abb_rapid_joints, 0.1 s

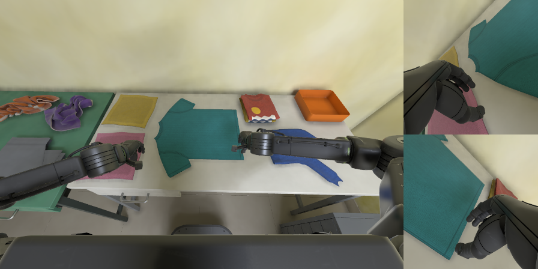R joints 67 53 -101 119 23 -66 88, 468 -176 863, -1 0 -100, 100 -3 -1, 39, tips 13 14 104, 18 65 105, 3 66 105, -10 66 102, -23 68 92. L joints 27 72 -56 140 24 -70 71, 386 233 920, 0 0 -100, -100 1 0, 35, tips 13 -18 104, 18 -64 105, 3 -67 105, -10 -68 102, -23 -69 92. Torso joints 771. Base. Head 0 54. Camera 126 1 1431, 58 0 -81, 0 -100 0
T_ROB_R: MoveAbsJ [66.6,52.7,-100.8,118.6,23.3,-65.7,87.7], vmax, fine, tool0;
T_ROB_R: g_MoveTo 39.4;
T_ROB_R: Set_thumb [12.8,13.8,104.4];
T_ROB_R: Set_index [17.6,65.4,105.5];
T_ROB_R: Set_middle [3.4,66.2,105.4];
T_ROB_R: Set_ring [-10.4,66.0,102.3];
T_ROB_R: Set_little [-23.1,67.6,91.6];
T_ROB_L: MoveAbsJ [26.9,72.3,-56.0,140.4,23.7,-70.5,70.5], vmax, fine, tool0;
T_ROB_L: g_MoveTo 34.8;
T_ROB_L: Set_thumb [13.3,-18.0,103.8];
T_ROB_L: Set_index [17.6,-64.0,105.0];
T_ROB_L: Set_middle [3.4,-66.8,104.8];
T_ROB_L: Set_ring [-10.5,-67.5,102.2];
T_ROB_L: Set_little [-23.1,-69.1,91.7];
Set_torso [771.3];
Set_base [0.0,0.0,0.0];
Set_head [-0.1,54.3];

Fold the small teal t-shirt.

T_ROB_R: MoveAbsJ [65.1,52.0,-101.1,117.0,21.7,-64.7,88.4], vmax, fine, tool0;
T_ROB_R: g_MoveTo 24.9;
T_ROB_R: Set_thumb [12.8,14.8,104.5];
T_ROB_R: Set_index [17.6,63.4,105.5];
T_ROB_R: Set_middle [3.4,65.2,105.4];
T_ROB_R: Set_ring [-10.4,64.9,102.3];
T_ROB_R: Set_little [-23.1,66.9,91.6];
T_ROB_L: MoveAbsJ [28.4,58.6,-61.7,138.9,15.8,-80.7,71.6], vmax, fine, tool0;
T_ROB_L: g_MoveTo 39.1;
T_ROB_L: Set_thumb [12.3,-12.0,103.8];
T_ROB_L: Set_index [17.6,-67.0,105.0];
T_ROB_L: Set_middle [3.4,-66.7,105.2];
T_ROB_L: Set_ring [-10.5,-67.0,102.2];
T_ROB_L: Set_little [-23.1,-68.2,91.8];
Set_base [0.1,-0.1,0.0];
